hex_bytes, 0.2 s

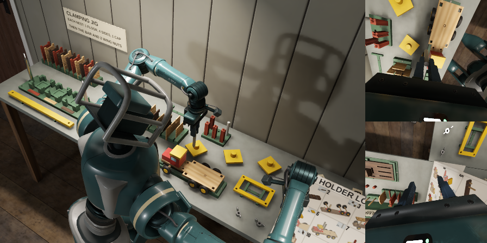R 358 940 588, 1 100 1, 18 -1 98, 56. L 86 976 983, 1 100 -1, -53 0 -85, 12. Base. Camera 1983, 3 68 73, 100 -4 0

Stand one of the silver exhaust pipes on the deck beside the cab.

8008008008008008007CB7EC93E911800800800EF2800800800
